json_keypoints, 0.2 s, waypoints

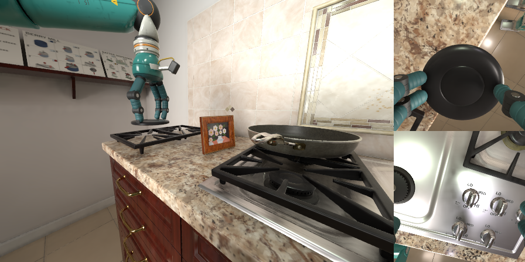R 441 -504 223, 0 -1 -100, 0 -100 1, 126, tips 0 -75 146, 12 74 147, -12 74 147. L 476 289 167, 1 0 -100, -99 -11 -1, 73, tips 0 47 145, 12 -43 147, -12 -43 147. Base. Head 23 10. Camera 194 36 189, 91 38 -18, 39 -92 0
{"right": {"points": [441.1, -503.1, 342.6, 441.0, -430.7, 222.2, 440.7, -576.8, 223.0], "thumb": [0.0, -74.9, 145.6], "index": [11.5, 73.7, 146.7], "middle": [-11.5, 73.7, 146.7]}, "left": {"points": [475.4, 289.3, 287.0, 430.2, 284.1, 166.7, 522.6, 294.3, 167.4], "thumb": [0.0, 46.6, 145.4], "index": [11.5, -43.4, 146.7], "middle": [-11.5, -43.4, 146.6]}, "base": [0.0, 0.0, 0.000], "head": [0.399, 0.181]}

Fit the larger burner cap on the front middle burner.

{"right": {"points": [440.3, -502.5, 342.8, 440.1, -430.2, 222.4, 439.8, -576.3, 223.3], "index": [11.5, 73.6, 146.8], "middle": [-11.5, 73.6, 146.8]}, "left": {"points": [442.4, 280.6, 312.0, 403.5, 276.6, 192.1, 480.9, 283.8, 192.0], "thumb": [0.0, 24.6, 142.5], "index": [11.5, -26.2, 144.5], "middle": [-11.5, -25.2, 144.5]}, "head": [0.394, 0.180]}
